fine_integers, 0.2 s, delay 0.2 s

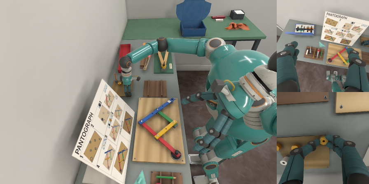R 598 -195 28, -1 1 -100, 10 99 1, 14, tips 0 -16 145, 12 15 147, -12 16 146. L 378 376 435, 68 -2 -74, 3 -100 6, 126, tips 0 75 145, 12 -74 147, -12 -74 147. Base. Camera 505 652 809, 3 -73 -68, -100 2 -6
59824,-19519,2831,-1614,-31287,-161,1418,0,-1560,14522,1151,1505,14657,-1151,1631,14641,37834,37598,43455,28869,813,11268,12610,0,7515,14544,1151,-7409,14653,-1151,-7409,14653,0,0,0

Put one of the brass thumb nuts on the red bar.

59771,-19436,3829,-1477,-31293,-162,7,0,-522,14114,1151,618,14358,-1152,862,14385,37840,37596,43452,28869,812,11267,12610,0,7516,14544,1152,-7410,14652,-1151,-7410,14652,3,-2,2
